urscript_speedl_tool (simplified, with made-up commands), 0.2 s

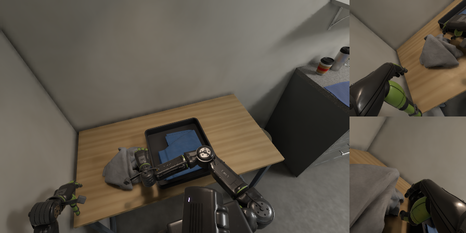R -243 961 533, -19 86 47, -32 -51 80, 36, tips 15 22 125, 21 72 126, 4 73 125, -12 73 122, -27 75 109. L -453 821 265, 0 100 0, 29 0 -96, 96, tips 15 12 123, 21 -106 124, 4 -106 125, -13 -107 122, -28 -104 102. Base. Camera 1029, -3 75 66, 100 4 0

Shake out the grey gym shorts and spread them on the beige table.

right: speedl(in_tool([0.006, -0.014, 0.046, 0.00, 0.00, 0.00]), a=5)
right: rq_move(160)
right: set_thumb([0.000, 0.000, 0.000])
right: set_index([0.000, 0.000, 0.000])
right: set_middle([0.000, 0.000, 0.000])
right: set_ring([0.000, 0.000, 0.000])
right: set_little([0.000, 0.000, 0.000])
left: speedl(in_tool([0.000, 0.000, 0.000, 0.00, 0.00, 0.00]), a=5)
left: rq_move(0)
left: set_thumb([0.000, 0.000, 0.000])
left: set_index([0.000, 0.000, 0.000])
left: set_middle([0.000, 0.000, 0.000])
left: set_ring([0.000, 0.000, 0.000])
left: set_little([0.000, 0.000, 0.000])
set_base([0.000, 0.000, 0.00])
